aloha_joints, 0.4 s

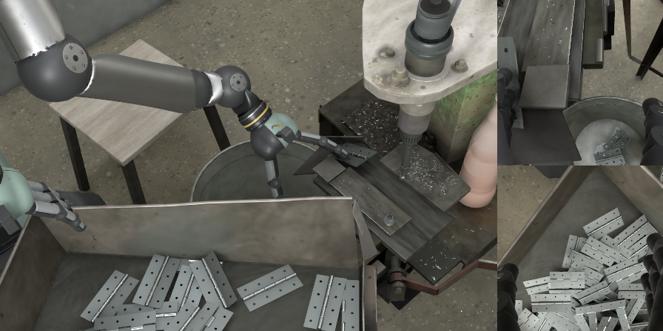R joints 92 1 -111 100 -69 -2 98, 407 48 336, 0 0 -100, 0 100 0, 126, tips 0 -75 145, 23 74 147, 0 74 147, -23 74 147. L joints 39 -8 120 71 -26 -54 -17, 454 534 83, 70 20 -69, 1 -96 -27, 126, tips 0 76 145, 23 -74 147, 0 -74 147, -23 -77 145. Torso joints 724. Camera 987 55 1071, -51 33 -79, 63 77 -8
[0.683, -0.138, 2.102, 1.239, -0.461, -0.944, -0.301, 1.00, 0.000, 0.076, 0.145, 0.023, -0.074, 0.147, 0.000, -0.074, 0.147, -0.023, -0.077, 0.145, 1.599, 0.024, -1.933, 1.752, -1.212, -0.037, 1.715, 1.00, 0.000, -0.075, 0.145, 0.023, 0.074, 0.147, 0.000, 0.074, 0.147, -0.023, 0.074, 0.147, 0.724]

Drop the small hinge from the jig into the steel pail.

[0.711, -0.157, 2.236, 1.303, -0.562, -0.944, -0.266, 1.00, 0.000, 0.076, 0.145, 0.023, -0.074, 0.147, 0.000, -0.074, 0.147, -0.023, -0.068, 0.149, 1.599, 0.025, -1.932, 1.753, -1.212, -0.037, 1.715, 1.00, 0.000, -0.075, 0.145, 0.023, 0.074, 0.147, 0.000, 0.074, 0.147, -0.023, 0.074, 0.147, 0.724]
